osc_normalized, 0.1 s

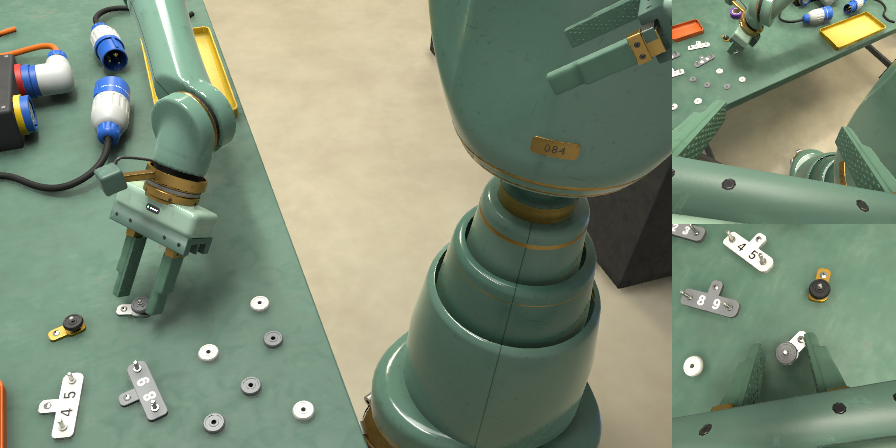R 481 -421 28, 59 -15 -79, -24 -97 1, 40. L 283 -14 307, 2 -79 -62, -99 7 -13, 110. Camera 918 -38 650, -69 -23 -69, -32 95 0

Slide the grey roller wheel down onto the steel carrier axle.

[-0.033, 0.009, 0.090, 0.001, -0.001, -0.007, 0.26, 0.000, 0.000, 0.000, 0.000, 0.000, 0.000, -1.00]
